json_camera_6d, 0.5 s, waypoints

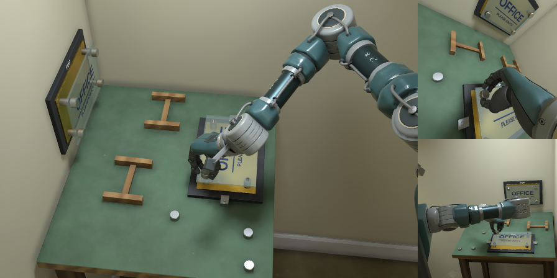R -9 81 1304, -1 68 73, -76 -48 44, 21, tips 13 27 125, 24 64 125, 6 63 125, -10 43 56, -22 42 51. Base. Camera 1919, 1 -68 -73
{"arm": {"position": [-0.009, 0.081, 1.304], "rotation": [-0.651, 0.550, -0.523, -0.759, -0.483, 0.436], "gripper": 0.021, "thumb": [0.013, 0.027, 0.125], "index": [0.024, 0.064, 0.125], "middle": [0.006, 0.063, 0.125], "ring": [-0.010, 0.043, 0.056], "little": [-0.022, 0.042, 0.051]}, "base": [0.000, 0.000, 0.000]}

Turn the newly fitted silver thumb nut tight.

{"arm": {"position": [-0.008, 0.081, 1.304], "rotation": [0.154, 0.720, -0.676, -0.988, 0.112, -0.106], "gripper": 0.026, "thumb": [0.014, 0.026, 0.125], "index": [0.024, 0.067, 0.125], "middle": [0.006, 0.065, 0.125], "ring": [-0.010, 0.043, 0.056], "little": [-0.022, 0.041, 0.051]}, "base": [0.000, 0.000, 0.000]}
